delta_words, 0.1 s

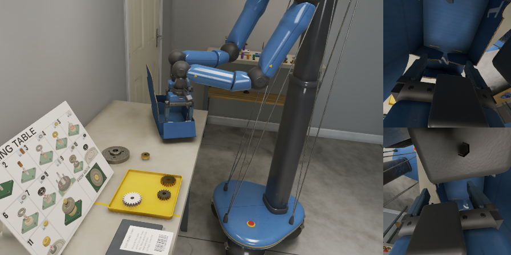R -17 567 1343, 12 99 1, -97 12 -21, 94. L -23 585 1222, -1 100 0, 97 1 26, 94. Base. Camera 666, 3 45 89, 100 -6 0

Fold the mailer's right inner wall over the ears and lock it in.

R left 10 up 12 away 31 tipnear 2 cw 9 tipright 1 close 32 L right 1 down 11 near 1 tipright 1 open 1 B500500500
